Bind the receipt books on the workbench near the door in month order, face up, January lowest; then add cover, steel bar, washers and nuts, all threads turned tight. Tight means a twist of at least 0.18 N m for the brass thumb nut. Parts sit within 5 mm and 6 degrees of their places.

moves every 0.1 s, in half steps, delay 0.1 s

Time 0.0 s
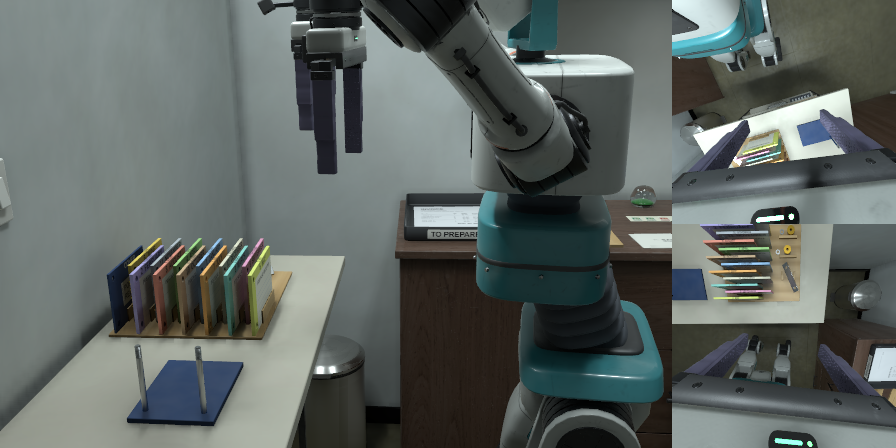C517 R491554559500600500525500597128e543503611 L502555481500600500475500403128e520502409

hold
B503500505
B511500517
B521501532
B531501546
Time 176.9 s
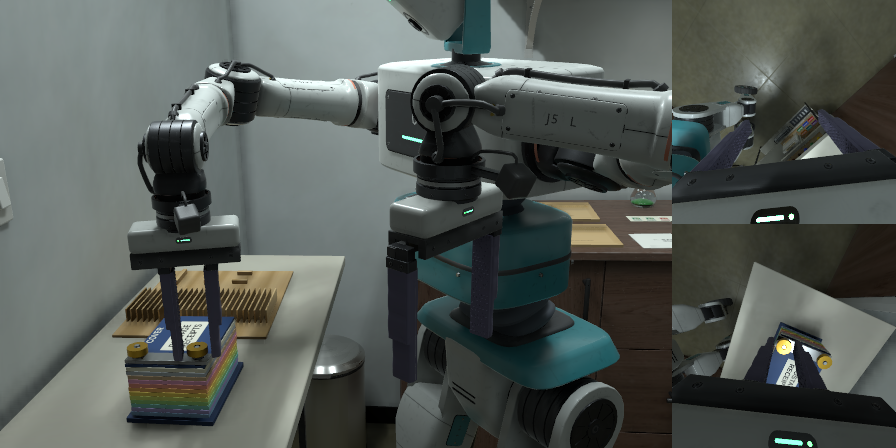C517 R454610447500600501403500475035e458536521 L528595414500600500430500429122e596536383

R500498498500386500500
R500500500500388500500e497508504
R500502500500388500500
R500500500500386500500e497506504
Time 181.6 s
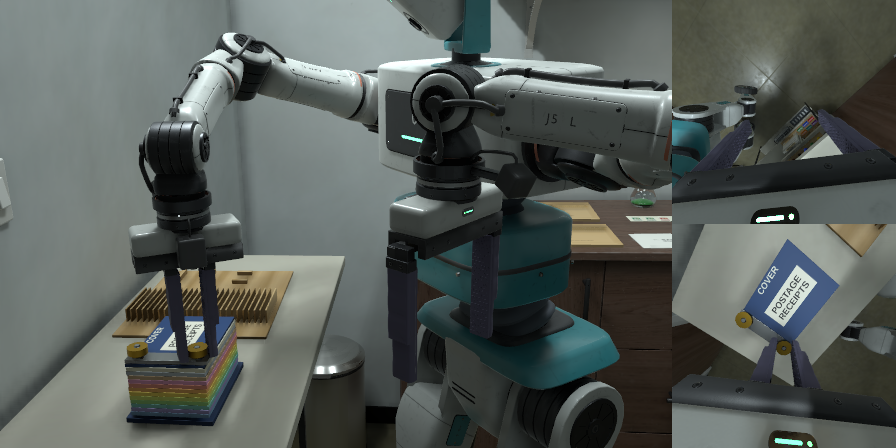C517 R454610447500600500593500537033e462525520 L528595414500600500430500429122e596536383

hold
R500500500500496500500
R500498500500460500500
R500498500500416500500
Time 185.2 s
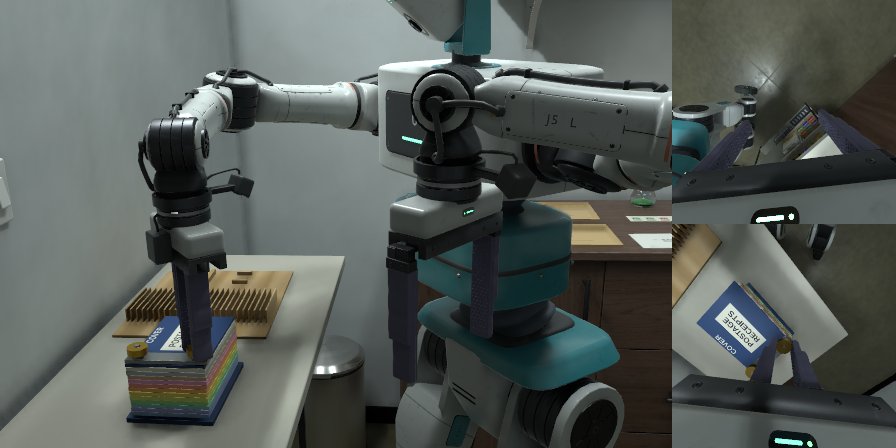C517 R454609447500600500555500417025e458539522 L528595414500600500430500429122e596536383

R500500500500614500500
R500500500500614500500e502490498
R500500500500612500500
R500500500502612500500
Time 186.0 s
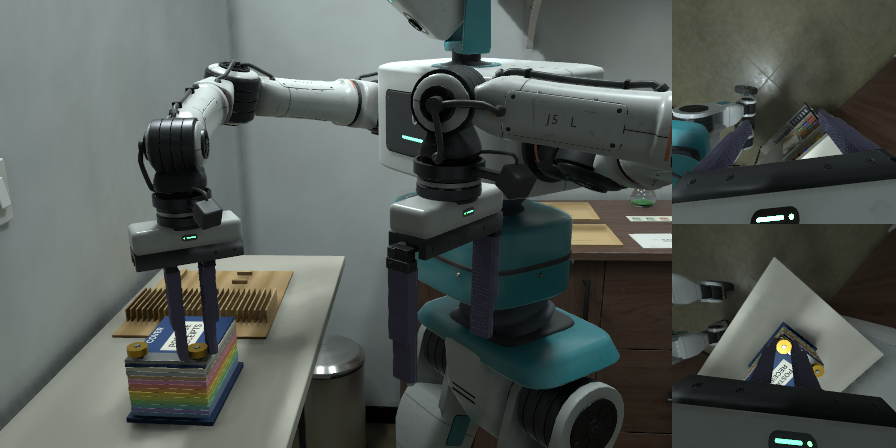C517 R454609447500600500405500470025e458536522 L528595414500600500430500429122e596536383

R500500500502612500500
R500500500500612500500
R500500502500614500500e502488500
R500500502500614500500
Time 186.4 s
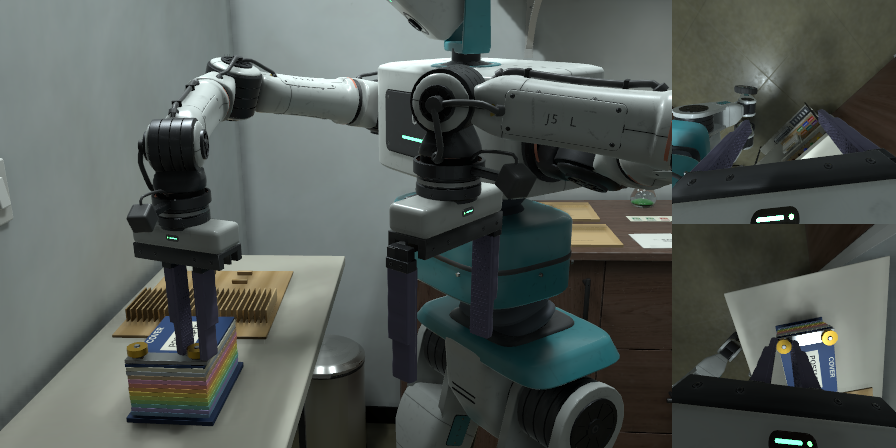C517 R454609447500600500416500553025e459534521 L528595414500600500430500429122e596536383

R500500500500614500500
R500500500500614500500e505488497
R500500500500612500500
R500500500500612500500e506484497
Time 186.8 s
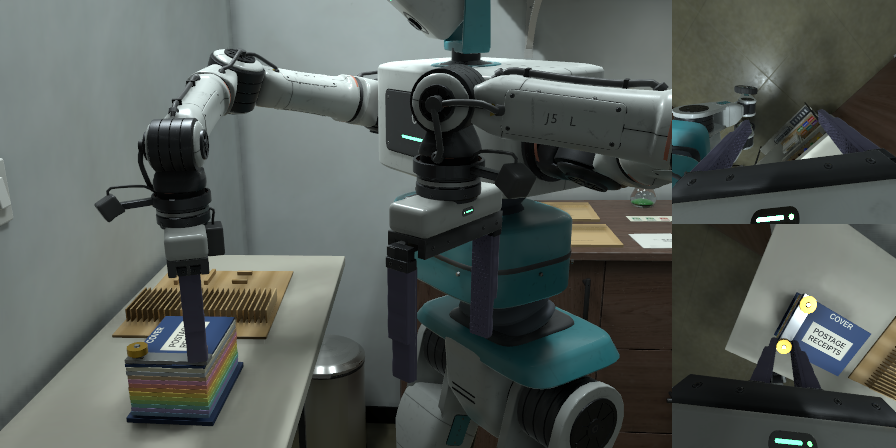C517 R454609447500600500487500599025e460531521 L528595414500600500430500429122e596536383

R500500500500614500500
R500500500500614500500
R500500500500614500500e508482497
R500500500500610500500
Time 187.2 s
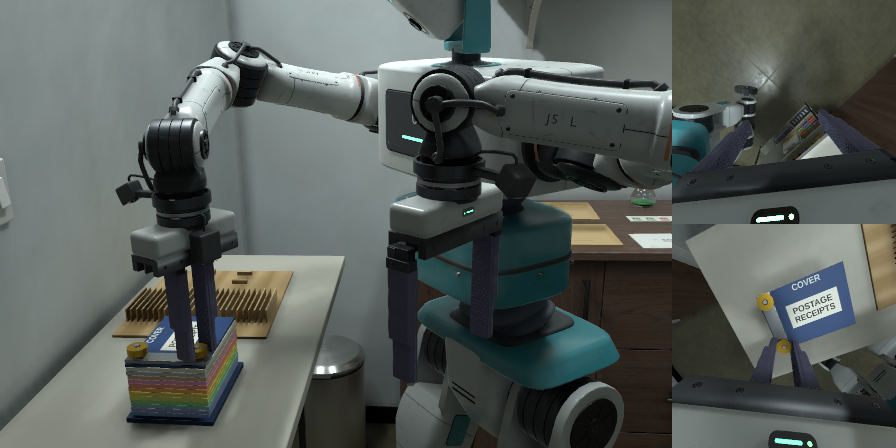C517 R454609447500600500567500574025e461528521 L528595414500600500430500429122e596536383

R500500500500574500500
R500500500500528500500
R500500500500506500500
hold
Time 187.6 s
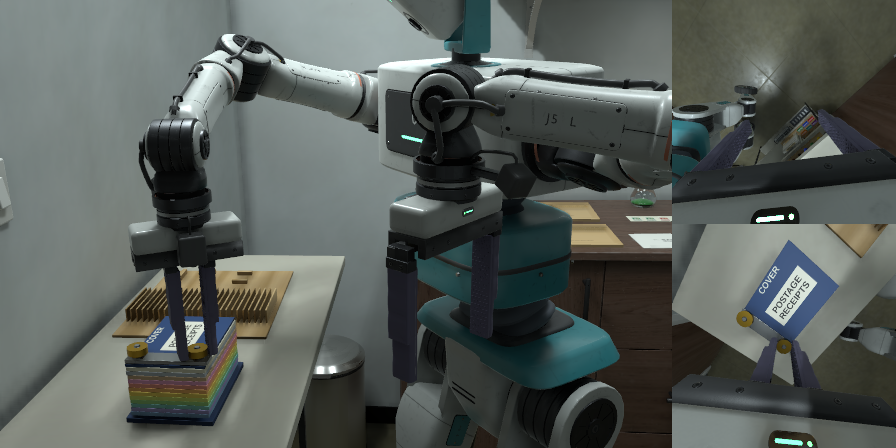C517 R454609447500600500593500538025e462526520 L528595414500600500430500429122e596536383

R500500500500500500510
hold
hold
hold
R500500500500496500500
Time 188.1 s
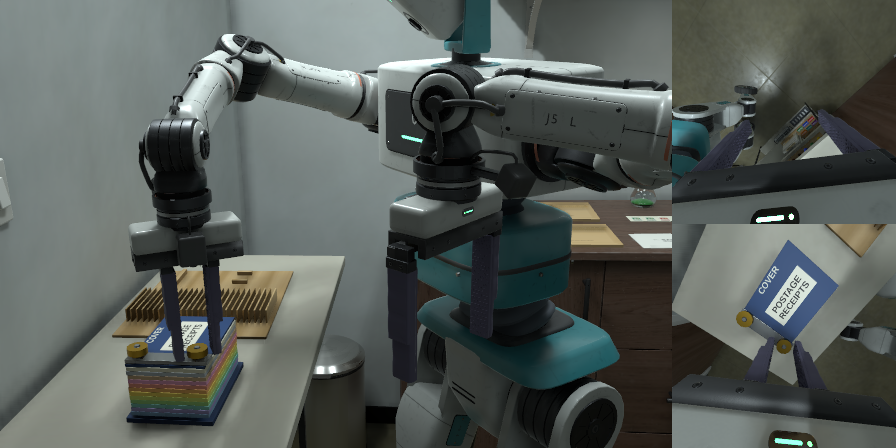C517 R454609447500600500593500538035e462526520 L528595414500600500430500429122e596536383

R500500500500462500500
R500500500500420500500e496508501
R500500500500398500500
R500498500500392500500
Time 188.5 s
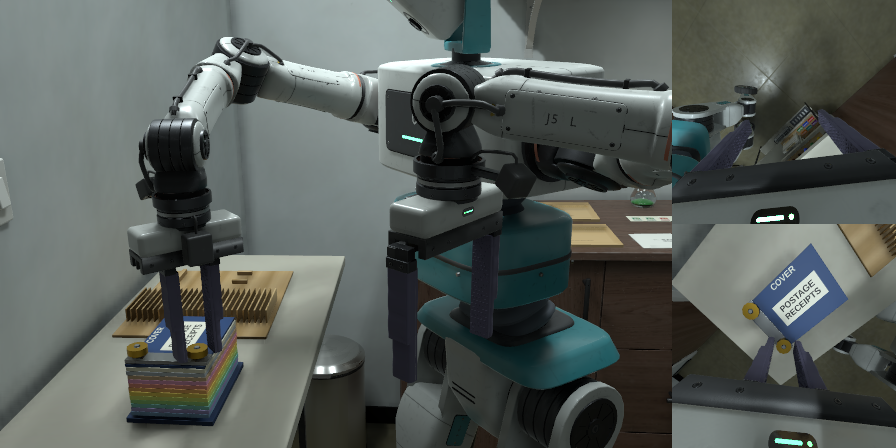C517 R454610447500600500577500564035e461527520 L528595414500600500430500429122e596536383

R500500502500390500500e494512501
R500500500500390500500
R500500500500392500500
R500500500500392500500e496514499
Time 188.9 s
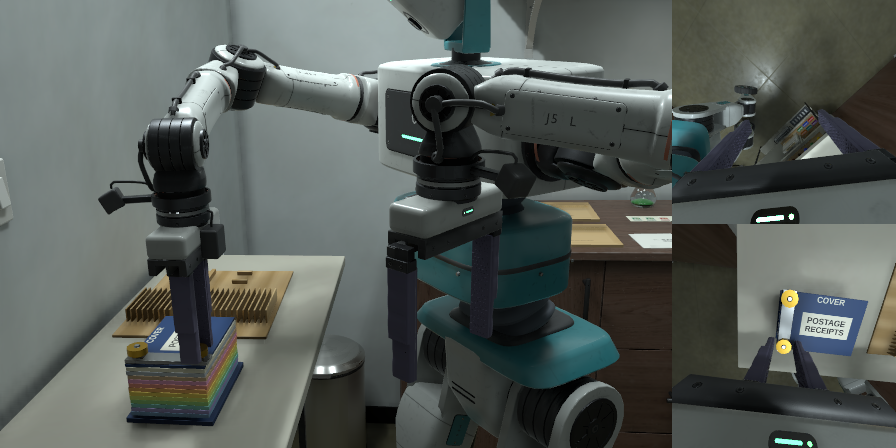C517 R454609447500600500503500600035e460530521 L528595414500600500430500429122e596536383

R500500500500392500500
R500500500500392500500e498508498
R500500500500392500500
R500500500500392500500
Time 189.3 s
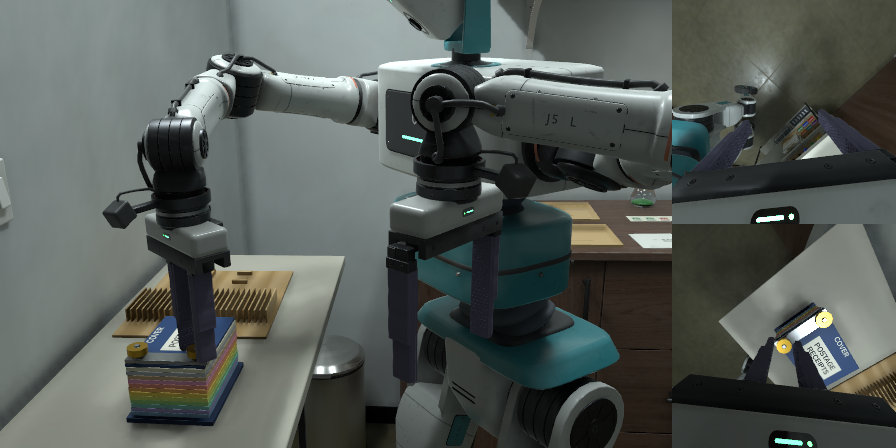C517 R454609447501600500428500570035e459533521 L528595414500600500430500429122e596536383

R500500502500392500500e498506500
R500500500500390500500
R500500500500390502500
R500502500500392502500e498506500
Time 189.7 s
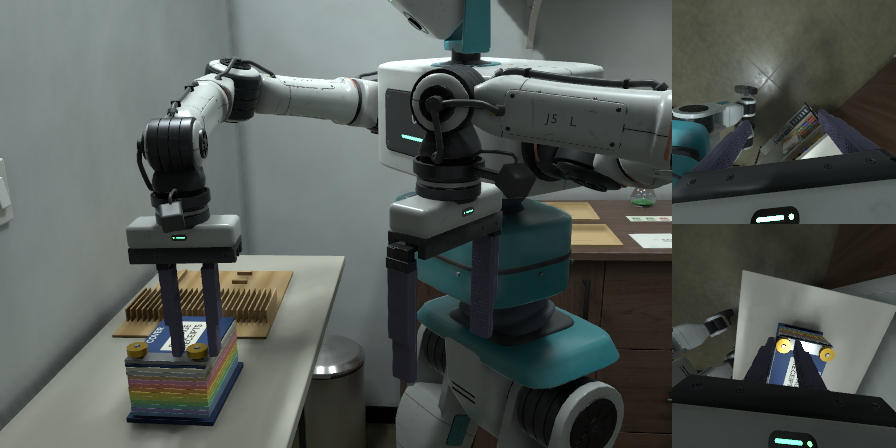C517 R454609447501600500400501493035e458535522 L528595414500600500430500429122e596536383

R500500500500392500500
R500500500500392500500
R500500500500392500500e498508500
R500500500500394500483
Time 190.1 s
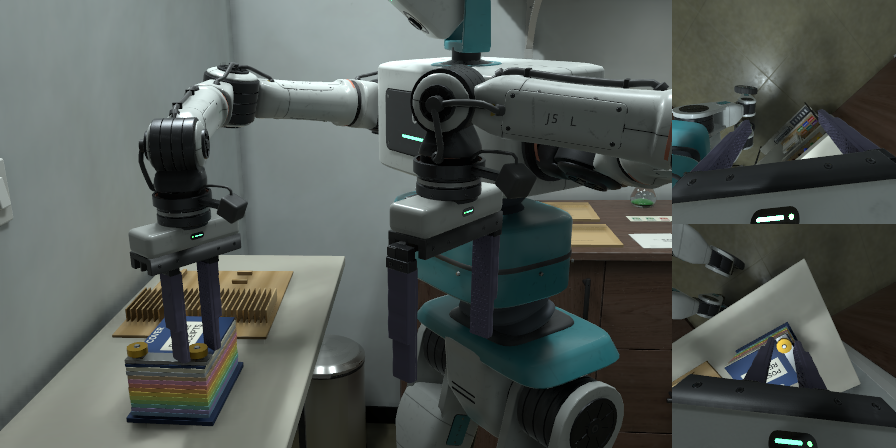C517 R454609447500600500438500421035e458537522 L528595414500600500430500429122e596536383

R500500500500428500500
hold
R500500500500496500500
hold
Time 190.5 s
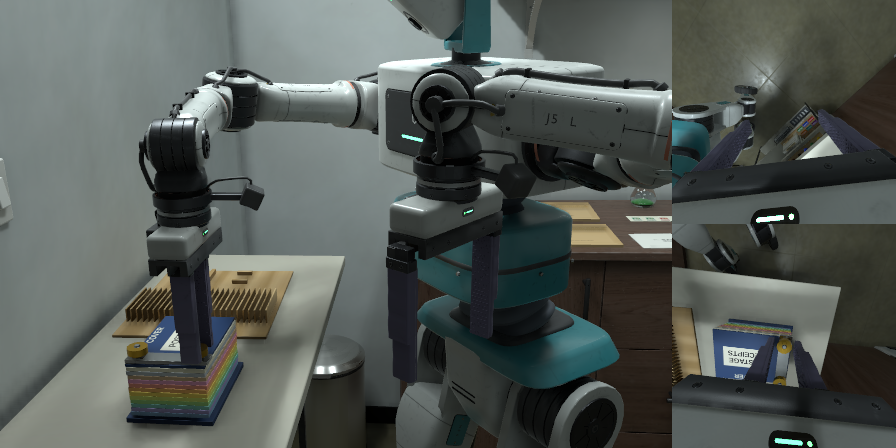C517 R454609447500600500486500401035e458538522 L528595414500600500430500429122e596536383

hold
R500500500500504500500
R500500500500538500492e502492498
R500500500500580500500
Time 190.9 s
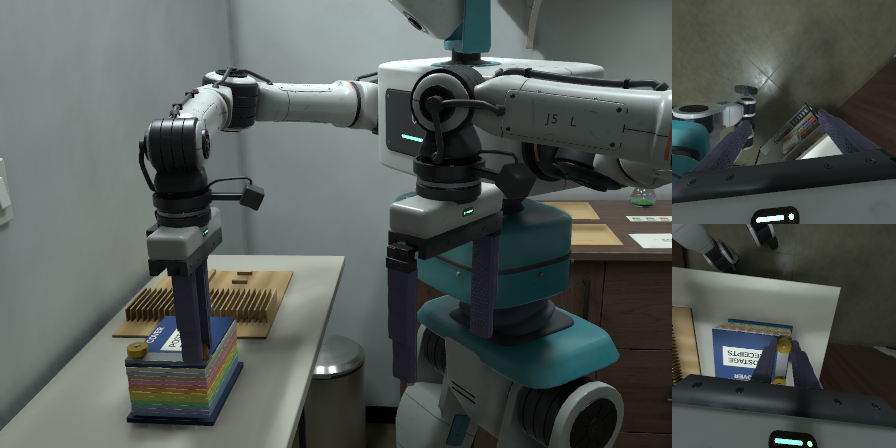C517 R454609447500600500486500401025e458538522 L528595414500600500430500429122e596536383

R500500500500602500500e502490498
R500500500500608500500
R500500500500610500500
R500500500500608500500e502492498
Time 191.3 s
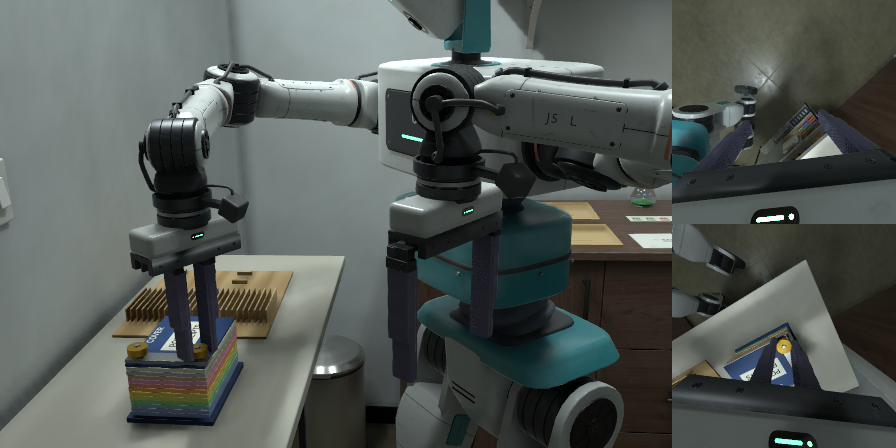C517 R454609447500600500425500434025e458536522 L528595414500600500430500429122e596536383

R500500500500608500500
R500500500500608500500e504486499
R500500500500608500500
R500500500500608500500
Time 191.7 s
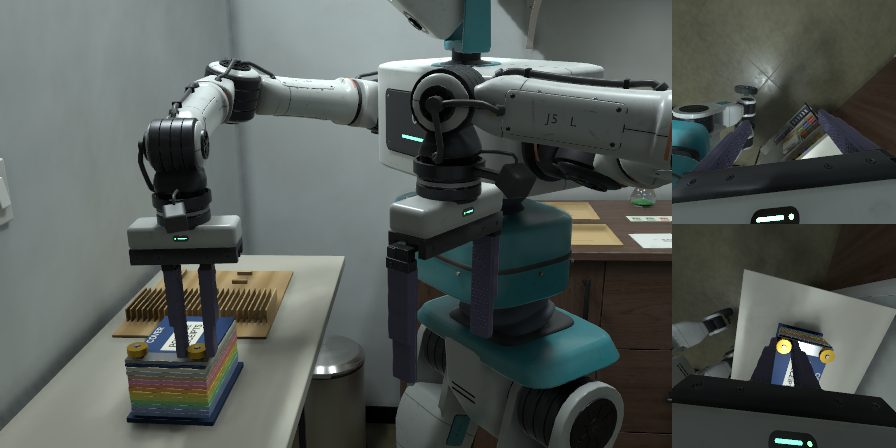C517 R454609447500600500401500512025e459534521 L528595414500600500430500429122e596536383

R500500500500608500500e502492498
R500500500500608500500
R500500500500598500500e504488499
R500500500500584500500
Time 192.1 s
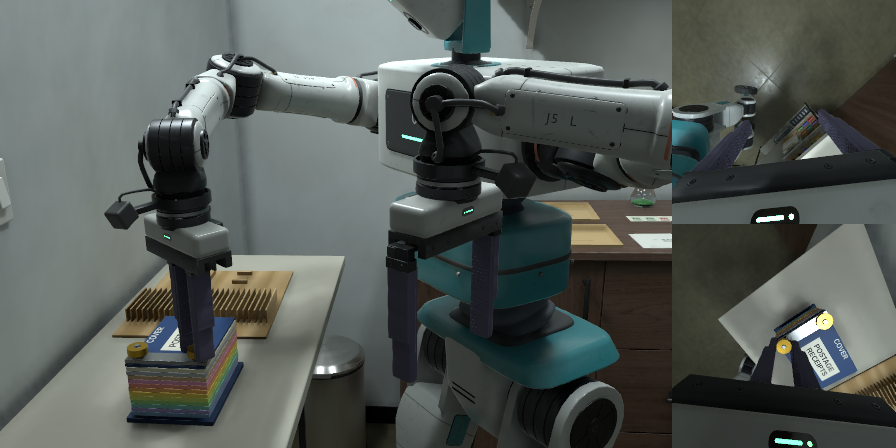C517 R454609447500600500441500581025e459533521 L528595414500600500430500429122e596536383

R500500500500578500500
R500500500500576500500e504488499
R500500500500576500500
R500500500500578500500
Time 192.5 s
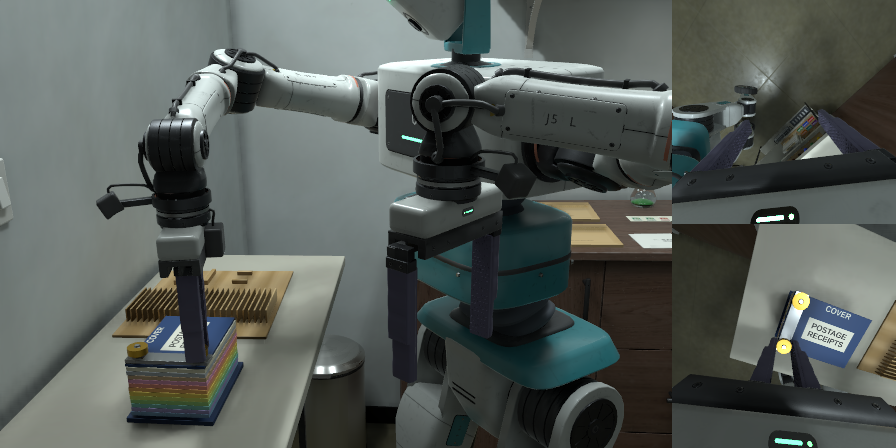C517 R454609447500600500498500600026e460530521 L528595414500600500430500429122e596536383

R500500500500580500500
R500500500500578500500e504488499
R500500500500578500500
R500500500500578500500
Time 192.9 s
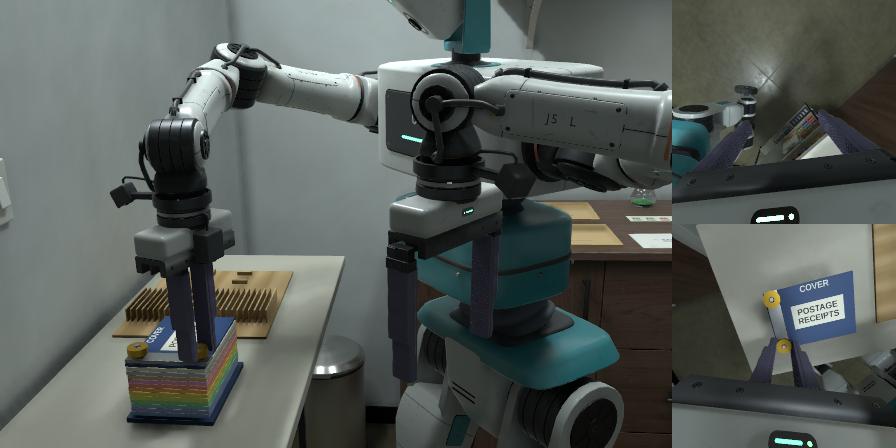C517 R454609447500600500554500584026e461528521 L528595414500600500430500429122e596536383

R500500500500578500500e506488497
R500500500500576500500
R500500500500554500500
hold
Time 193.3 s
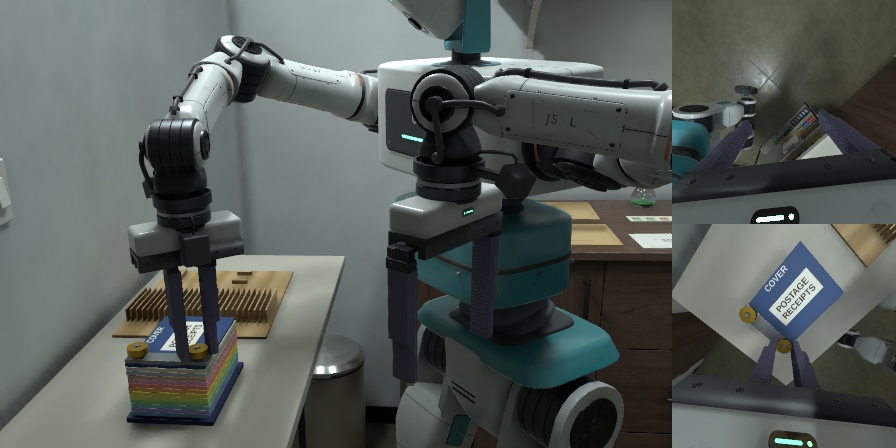C517 R454609447500600500591500541026e462526520 L528595414500600500430500429122e596536383

hold
R500500500500502500512
hold
hold
hold
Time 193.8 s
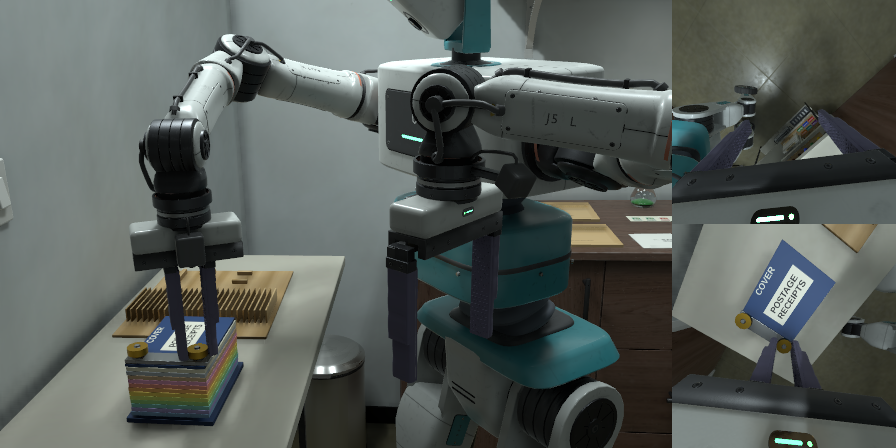C517 R454609447500600500594500533026e462526520 L528595414500600500430500429122e596536383

hold
hold
R500498500
R500484500
R500466502500500500522
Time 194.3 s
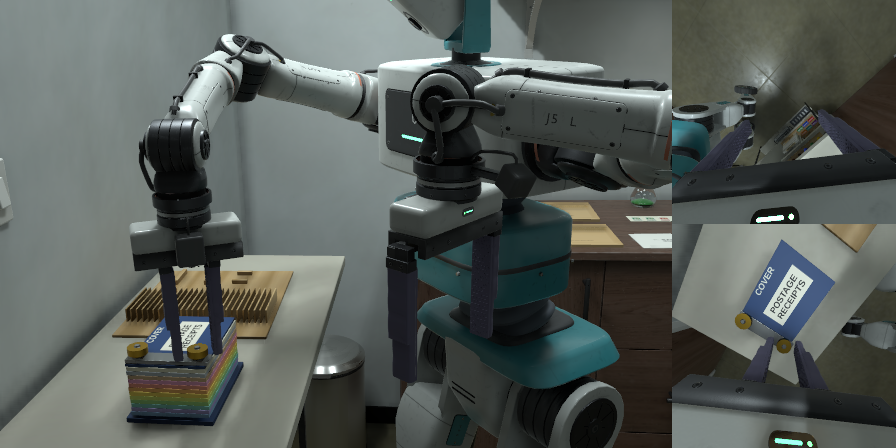C517 R454609447500600500595500532038e462526520 L528595414500600500430500429122e596536383

R501448510
R501436520e503458525
R503434535
R505440549
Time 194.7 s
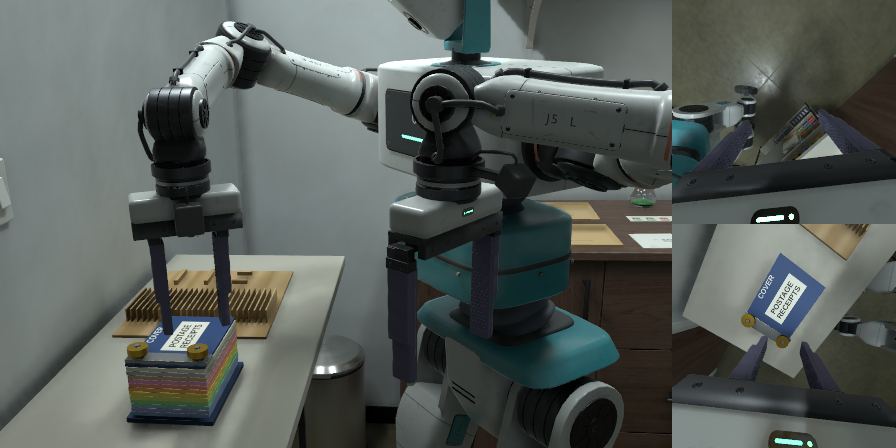C517 R454599449500600500595500532060e462520523 L528595414500600500430500429122e596536383

R506452545
R503466535
R503482521
R501494506
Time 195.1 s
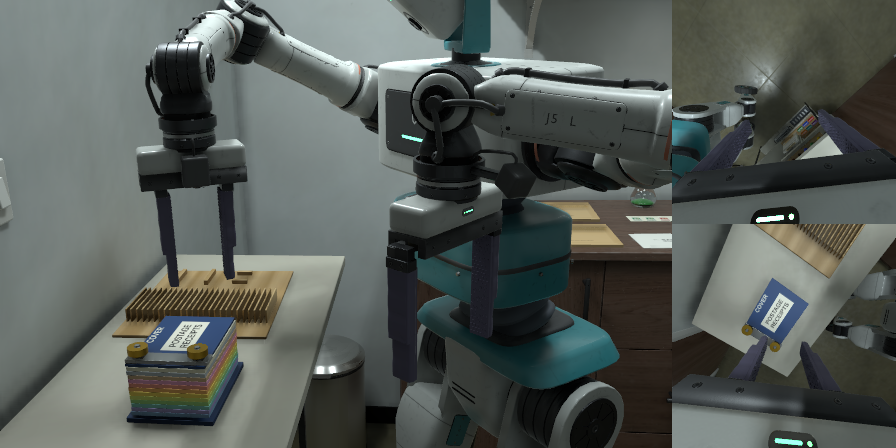C517 R455588459500600499595500532060e461512533 L528595414500600500430500429122e596536383

R500500500
hold
hold
hold
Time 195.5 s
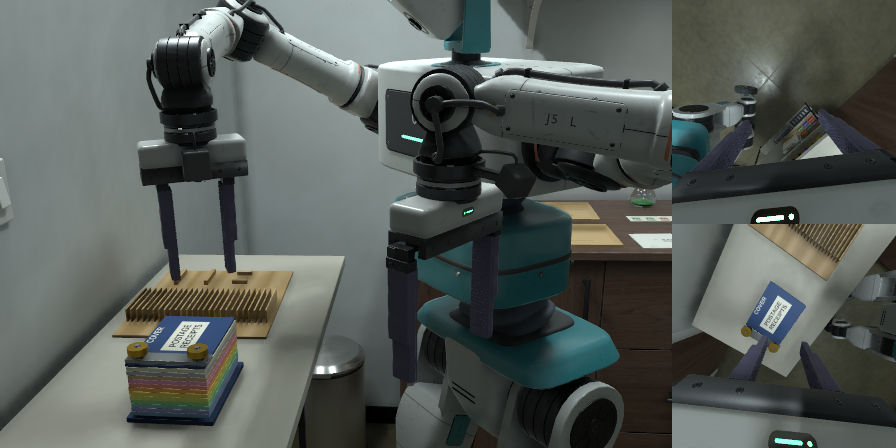C517 R455587459500600500595500532060e461511534 L528595414500600500430500429122e596536383

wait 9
R500500502
hold
R500500500
hold
hold
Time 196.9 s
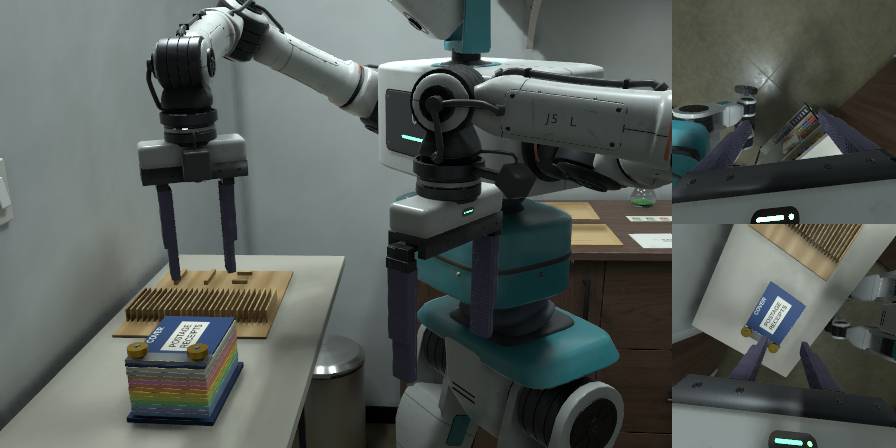C517 R455587460500600500595500532060e460511534 L528595414500600500430500429122e596536383

hold
hold
hold
hold
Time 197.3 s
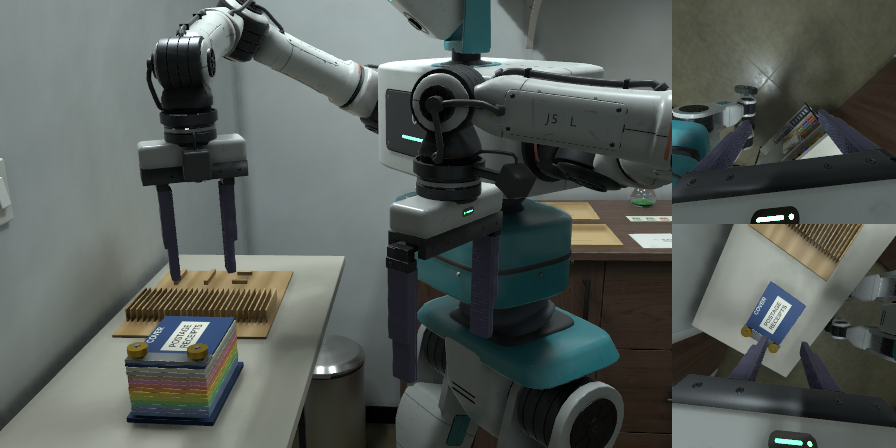C517 R455587460500600500595500532060e460511534 L528595414500600500430500429122e596536383

done
